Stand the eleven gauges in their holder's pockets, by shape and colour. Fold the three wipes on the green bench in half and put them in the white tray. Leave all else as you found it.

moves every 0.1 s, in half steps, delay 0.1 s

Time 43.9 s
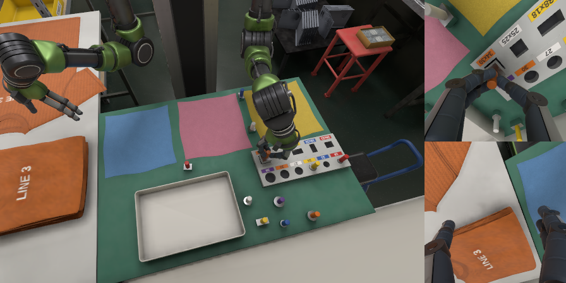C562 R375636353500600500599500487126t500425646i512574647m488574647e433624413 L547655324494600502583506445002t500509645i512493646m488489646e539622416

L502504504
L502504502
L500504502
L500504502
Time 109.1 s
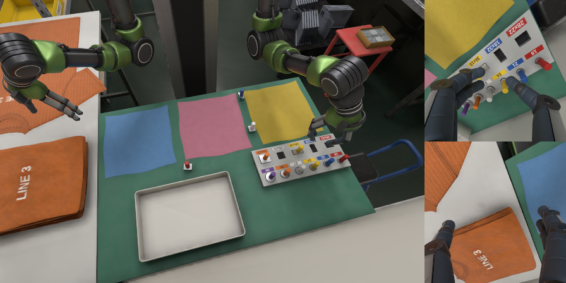C562 R375636353500600500599500487126t500425646i512574647m488574647e433624413 L586645336494600498586504449033t500525645i512476646m488476646e546623420

L434502575502504498500
L434504575502504500500
L434504575502504500500
L436504575502504500500
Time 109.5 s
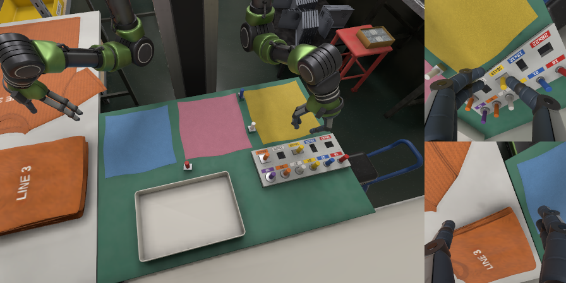C562 R374636353500600500599500487126t500425646i512574647m488574647e433624413 L575646347495600499585504448033t500525645i512476646m488476646e541624433

L436504573502504498500
L436502573502504498500
L436502573502504498500
L436502575502504498500
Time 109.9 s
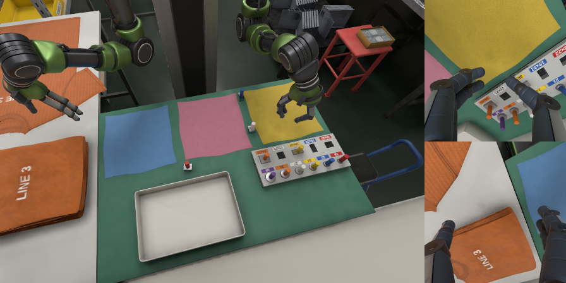C562 R374636353500600500599500487126t500425646i512574647m488574647e433624413 L566647357496600500584503446033t500525645i512476646m488476646e538624443

L436504575502504498500
L434504575502504500500
L436504575502504500500
L436502575502504500500
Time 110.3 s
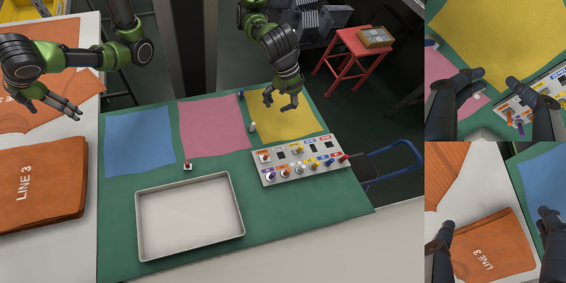C562 R374636353500600500599500487126t500425646i512574647m488574647e433624413 L555647370497600501583503444033t500525645i512476646m488476646e539621460

L436502573502504500500
L436504573
L436504573
L438504573
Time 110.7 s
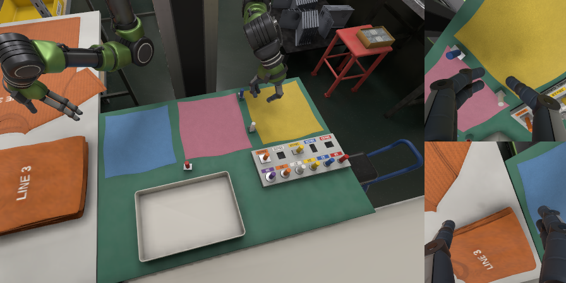C562 R374636353500600500599500487126t500425646i512574647m488574647e433624413 L546648380498600502582503443033t500525645i512476646m488476646e544619469

L440504572
L442506568
L449516558
L458530549502500500500
